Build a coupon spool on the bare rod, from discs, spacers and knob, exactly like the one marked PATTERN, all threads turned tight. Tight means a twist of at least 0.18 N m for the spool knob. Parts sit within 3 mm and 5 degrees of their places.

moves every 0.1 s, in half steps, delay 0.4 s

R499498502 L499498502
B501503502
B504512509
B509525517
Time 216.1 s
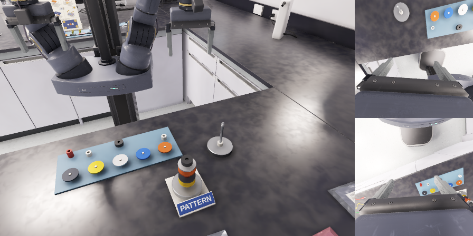C539 R399561409500600500600500508110e345493466 L510567410500600500400500492110e490496485

B513537525
R508500501 B516546532
B518554538
B519557540
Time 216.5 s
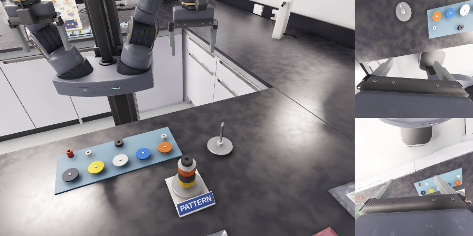C539 R402561408500600500600500509110e347493464 L514567412500600500400500490110e492496485

B520560542
B519559541
B518556539
B517552536
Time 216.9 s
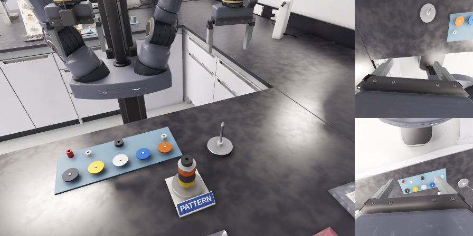C539 R435561403500600500598500519110e371493454 L545567417500600500402500480110e513496488

B515542530
B512533523
B508521515
B503509507
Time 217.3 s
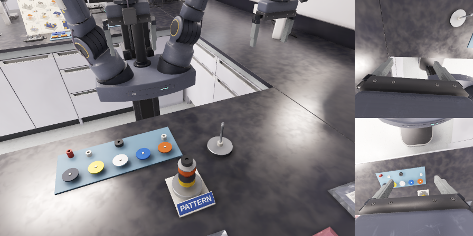C539 R473561402500600500595500531110e403493444 L581567429500600500405500469110e540496496

hold
hold
R500500500
hold
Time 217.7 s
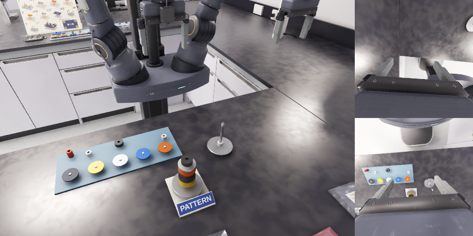C539 R492561402500600500593500537110e423493441 L598568437500600500407500463110e555496502

hold
hold
L496498502
hold
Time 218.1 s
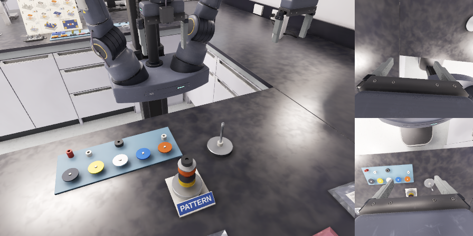C539 R491561402500600500593500537110e423493440 L598567437500600500407500463110e556496502

hold
E499500
E484501
E456502
E421503
E393504
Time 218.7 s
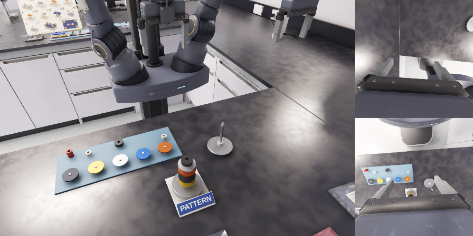C539 R492561402500600500593500537110e424493440 L598567437500600500407500463110e556496502

E380505
E385505
E407504
E441502
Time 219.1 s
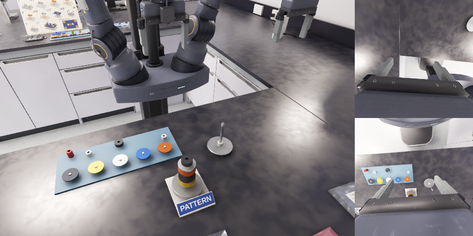C539 R492561402500600500593500537110e424493440 L598567437500600500407500463110e556496502

hold
hold
hold
hold
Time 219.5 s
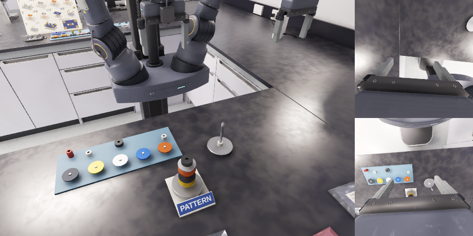C539 R492561402500600500593500537110e424493440 L598567437500600500407500463110e556496502

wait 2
R490506494500492502500 L492502496494506500497
R481514487500484504494 L484506493488512501491
R473520479500476506500 L475508487482518501500
R469526473502468506490 L469510481476524503484
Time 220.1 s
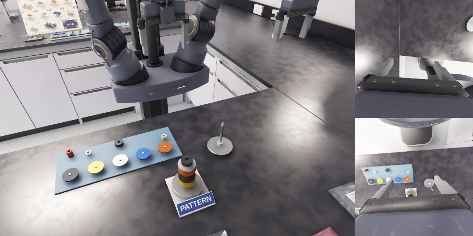C539 R492561402500600500593500537110e424493440 L598567437500600500407500463110e556496502

R464530468502464508500 L465514480474526503500
R462530468500464508496 L463514480474528501494
R462530468500464508500 L463512480474528501500
R462530468500464508496 L465512482472526503493
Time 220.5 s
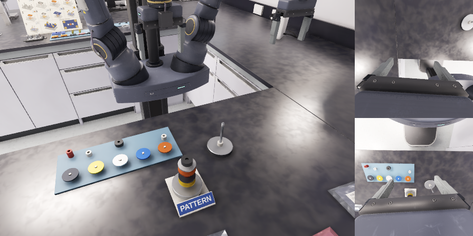C539 R488564400497600500588503547110e424493439 L595569435499600492404497471103e554495505

R462530468500464508500 L465512482472526503500
R462530468500462508496 L463512482472528503494
R462530466502462508500 L463512482474528503500
R464530466502464508496 L463512482474528501494
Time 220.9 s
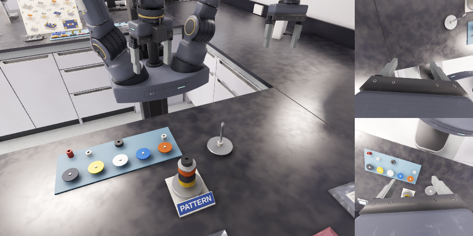C539 R481571392491600500572506569096e424494436 L587572430494596474401491492088e551495510

R464530466500464508500 L463512482474528501500
R464530468500464508496 L463510484474526503493
R464530468500464508500 L463510484472528503500
R462530468500464508496 L461512482472528503494
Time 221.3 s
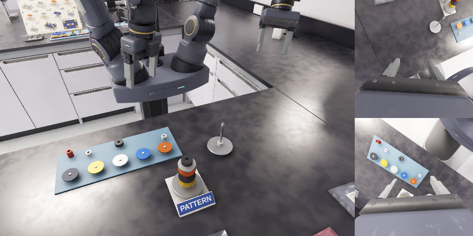C539 R473577385486599498550509586088e424495433 L580575426484589458402489514075e550494512

R464530468500464508500 L463510484474526501500
R464530466500462508496 L467508486476524501500
R464530466500462508500 L474506491482518501500
R464528468500464508496 L482504495488512501500
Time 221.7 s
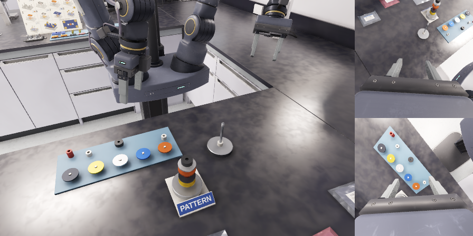C539 R466584377481598495524510597080e425496430 L572578422472579445407493536062e550494512

R464530468500464508500 L490502498494508500500
R466530468500464508496 L496500502498504500497
R466530466500464508500 L498498502500500500497
R464530466500464508496 L498498502500500500497
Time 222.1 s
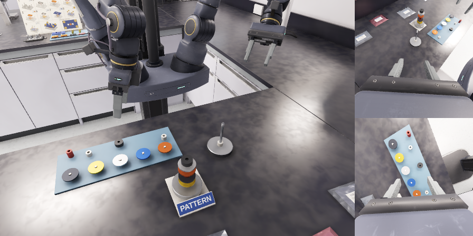C539 R458591369477597489495510599072e424498426 L565580418462569438415499552056e553495508

R469532469500464508500
R469536471500464508500
R469540469500466508500
R469544469500468506500
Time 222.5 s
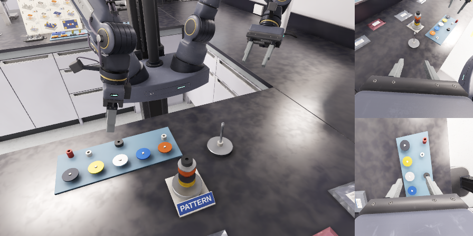C539 R451598362475595484468508594064e424500422 L564581418459567438416500555053e553495507

R471552469500470506500
R471556471500472506500
R477546477500478506500
R485532485500484504500
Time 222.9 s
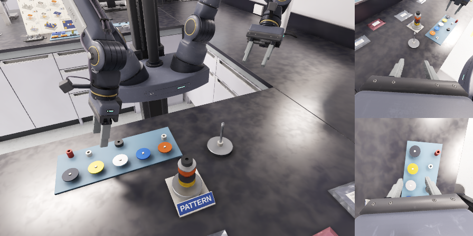C539 R444606355474594478444504582060e423502418 L564581418459567438416500555053e553495507

R494514494
R498502500500498500500
hold
hold
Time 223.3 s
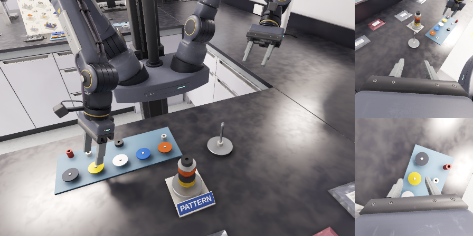C539 R438618348475593473428500569060e424507411 L564581418459567438416500555053e553495507

hold
hold
R498498502
R498498504 L498498504
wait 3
R500518502
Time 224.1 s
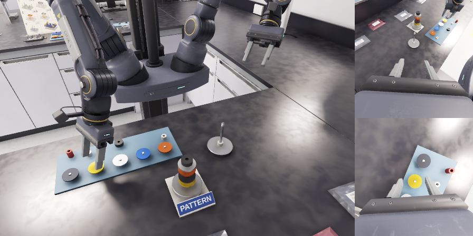C539 R437620347475593473425500567060e424508410 L564581418459567438416500555053e553495507

R500538504
R498544504
R498536504
R500520504
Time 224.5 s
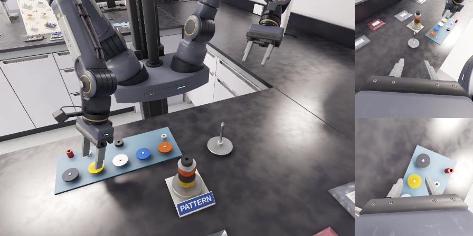C539 R437620348475593473425500567060e424508410 L564580418459567438416500555053e553495508

hold
hold
R498498502500498500476
hold
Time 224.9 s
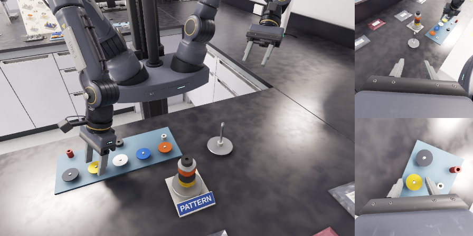C539 R437627348475593473425499567060e427512405 L564580418459567438416500555053e553495508

hold
hold
hold
hold
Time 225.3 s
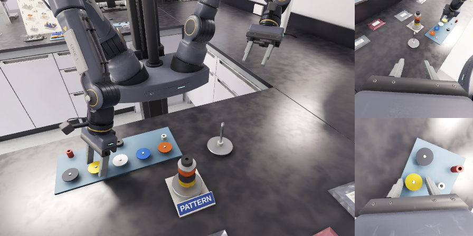C539 R437629348475593473425499566060e427512405 L564580418459567438416500555053e553495508

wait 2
R500478500
R502458502
R516442505
R537434510
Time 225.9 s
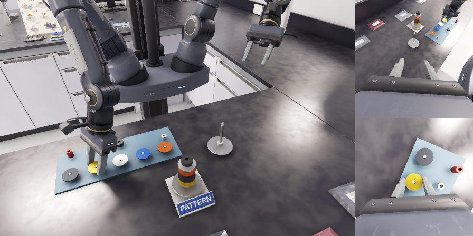C539 R437629348475593473425499566045e427512405 L564580418459567438416500555053e553495508

R571428517500496500500
R601432523500494500500
R617434528498494500500
R618442530500494500500
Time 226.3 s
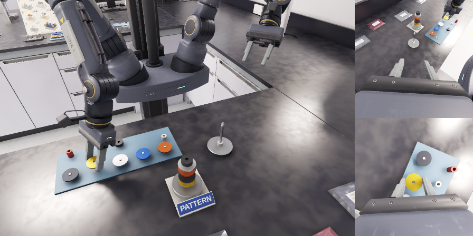C539 R439622349475593473425500566045e425509409 L564580418459567438416500555053e553495508

R621454528500494500500
R630466530500492500500
R630480532500492500500
R632490532500490500500
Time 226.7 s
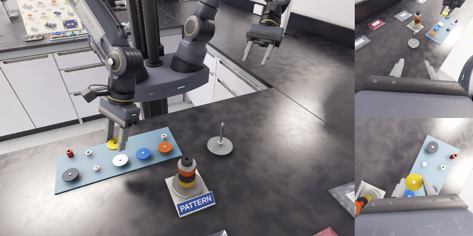C539 R459607353476593471423500563045e429504414 L564580418459567438416500555053e553495508

R632498530500490498500
R632500530500490498500
R622504530500492498500
R611510529500494500500
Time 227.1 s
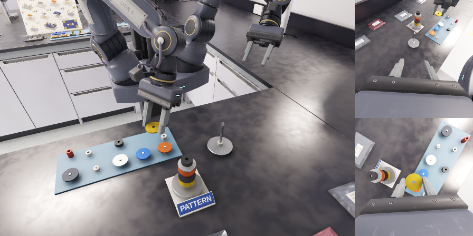C539 R486599359477593470419499559045e442505414 L564580418459567438416500555053e553495508

R593514524
R571516517
R549514512
R530510509
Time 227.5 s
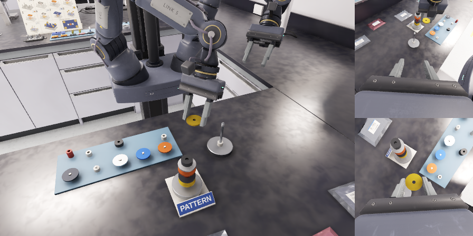C539 R514599366480593469415499553045e461512413 L564580418459567438416500555053e553495508

R512502505
R502500502
hold
hold
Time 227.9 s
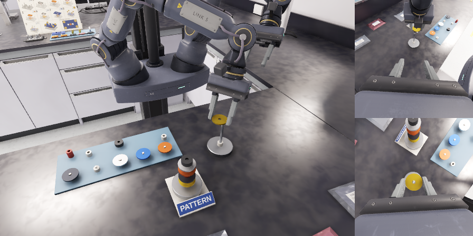C539 R531603369480593469415499552045e474520413 L564581418459567438416500555053e553495508

hold
hold
R494498500
hold
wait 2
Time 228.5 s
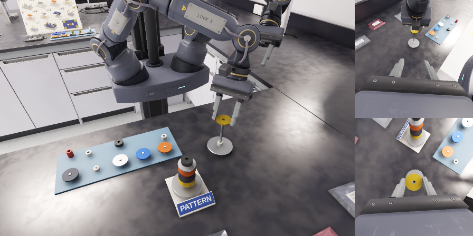C539 R533604370480593469415499552045e476521413 L564580418459567438416500555053e553495508

hold
R498502502
R498506502
R498510502
R498510502
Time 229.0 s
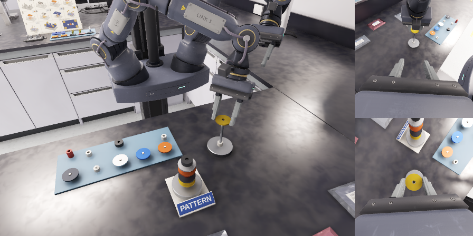C539 R533604370480593469415499552045e475521413 L564580418459567438416500555053e553495508

R498510502
R498508500
hold
hold
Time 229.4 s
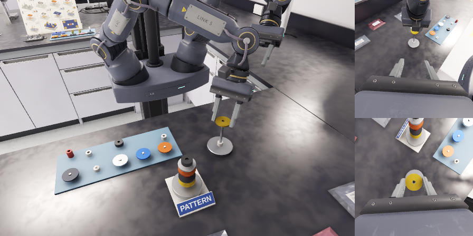C539 R533605370480593469415499552045e476522413 L564580418459567438416500555053e553495508

hold
R498522502
R498546502
R496564502
R498566502
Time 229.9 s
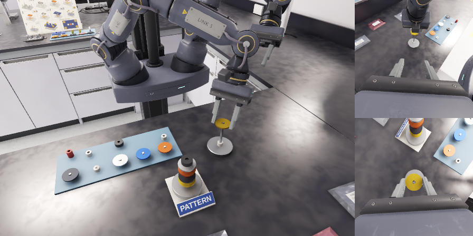C539 R533607370480593469415499552045e476522413 L564580418459567438416500555053e553495508

R498562502
R498546500500500498510
R496524500498500498509
hold
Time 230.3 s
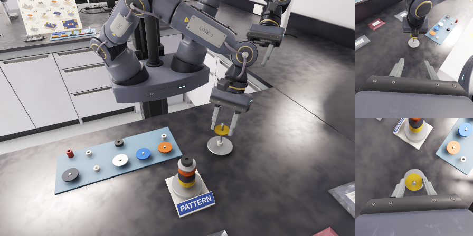C539 R533616370480593469415499552045e479526412 L564580418459567438416500555053e553495508

hold
hold
hold
hold
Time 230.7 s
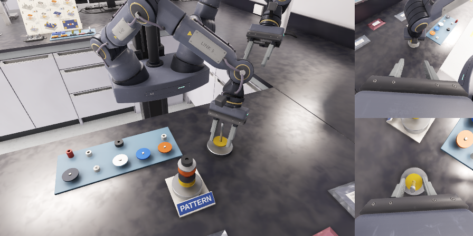C539 R533626370480593468415500552045e481530410 L564581418459567438416500555053e553495508

hold
R498476502
R498448502500500500503
R498420502
R494402500
R478400505
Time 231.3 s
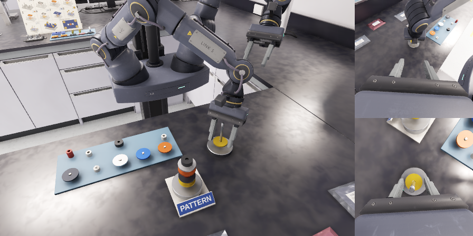C539 R533626370480593468415500552054e481530410 L564580418459567438416500555053e553495508

R457418512502500500493
R427458520
R401496525500500500487
R397526525
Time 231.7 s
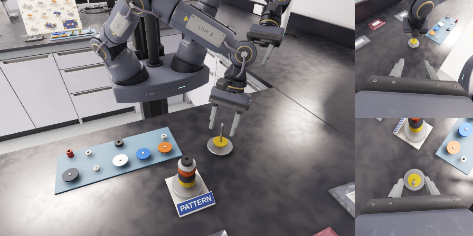C539 R533611370480593468415500552057e477523413 L564580418459567438416500555053e553495508

R407538522500500500495
R411550522
R417554522500502500494
R419556522
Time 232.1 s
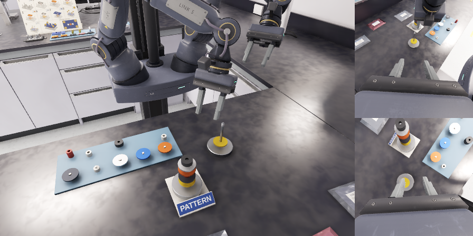C539 R518601374481593468415500552044e463511416 L564580418459567438417500555053e553495508

R425550522
R439540517
R460526510
R480512507
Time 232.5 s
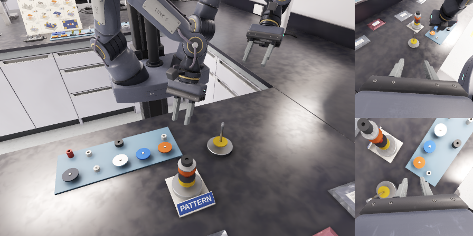C539 R499611378481593468415500552033e454506417 L564580418459567438417500555053e553495508

R492504504500500502497
R498498502500500502497
hold
hold
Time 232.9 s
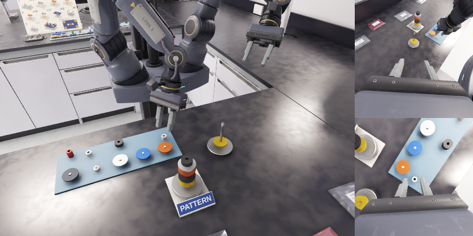C539 R487620382481593468415501553033e450505417 L564580418459567438416500555053e553495508

hold
hold
hold
R498500500
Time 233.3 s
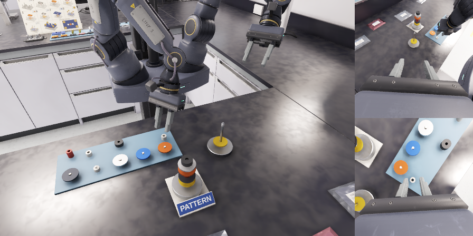C539 R486621382480593468415499553030e451506416 L564580418459567438416500555053e553495508

R500500500
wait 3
R500518498
R502536496
R500542496
R498534498
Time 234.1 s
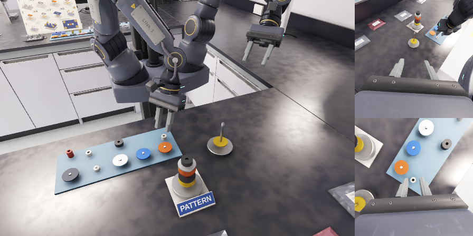C539 R486621382480593468415499553030e451506416 L564580418459567438416500555053e553495508

R498518502500500498500
R498506502
hold
R498498502500500500479
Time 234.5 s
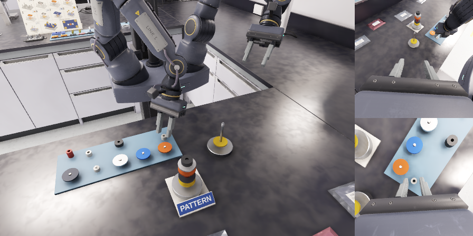C539 R487627381480593468415499553030e455509414 L564580418459567438416500555053e553495508

hold
hold
hold
hold
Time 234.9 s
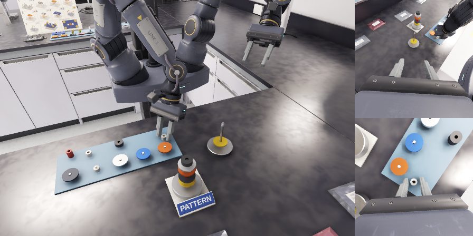C539 R486630381480593469415500553030e456510413 L564580418459567438416500555053e553495508

R498500500
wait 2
R498480502
R500460500
R514442497
R532432492
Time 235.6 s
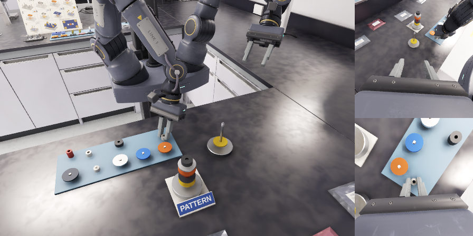C539 R487630381480593469415500553017e456510413 L564580418459567438416500555053e553495508

R559430487
R579434482
R585436480
R587436480
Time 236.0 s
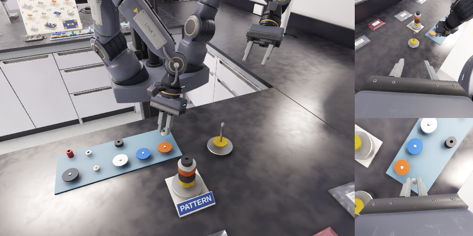C539 R488622381480593469415500553017e452507415 L564580418459567438416500555053e553495508

R589446482
R591460480
R589482480
R579502482
